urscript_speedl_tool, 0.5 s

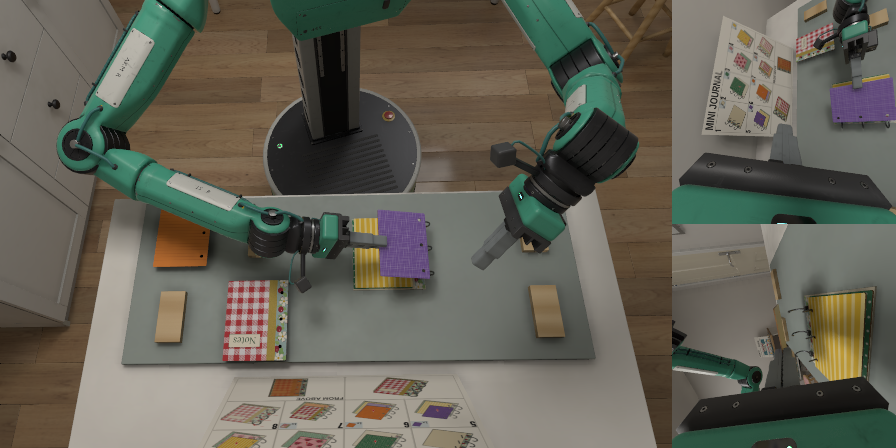R 52 856 317, 97 26 0, -26 97 0, 1. L 187 666 219, -53 71 -46, 11 59 80, 0. Base. Camera 953, -3 92 38, 100 4 0

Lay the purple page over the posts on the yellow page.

speedl(in_tool([-0.017, 0.034, -0.038, 0.00, 0.00, 0.00]), a=5) # right
rq_move(255) # right
speedl(in_tool([0.000, 0.000, 0.001, 0.00, 0.00, 0.00]), a=5) # left
rq_move(255) # left
set_base([0.000, 0.000, 0.000])
